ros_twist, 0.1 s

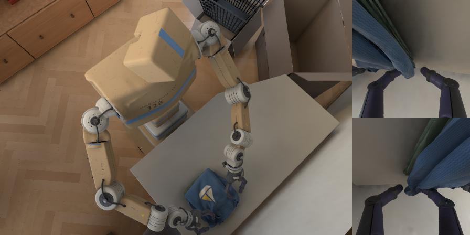R 634 -203 779, 61 39 -69, -34 91 21, 36, tips 0 -26 146, 0 26 147. L 620 -20 776, 63 -37 -68, 25 93 -26, 39, tips 0 28 146, 0 -27 146. Base. Camera 419 -196 1941, -22 17 -96, 65 76 -2

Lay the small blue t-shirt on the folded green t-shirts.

right_twist: {linear: {x: 0.007, y: -0.010, z: 0.004}, angular: {x: 0.00, y: 0.01, z: -0.03}}
right_gripper: {position: 0.040}
right_thumb: {thumb_x: 0.000, thumb_y: 0.000, thumb_z: 0.000}
right_index: {index_x: 0.000, index_y: 0.000, index_z: 0.000}
left_twist: {linear: {x: 0.005, y: 0.008, z: 0.002}, angular: {x: 0.00, y: 0.00, z: 0.00}}
left_gripper: {position: 0.042}
left_thumb: {thumb_x: 0.000, thumb_y: 0.000, thumb_z: 0.000}
left_index: {index_x: 0.000, index_y: 0.000, index_z: 0.000}
cmd_vel: {linear: {x: 0.000, y: 0.000}, angular: {z: 0.00}}
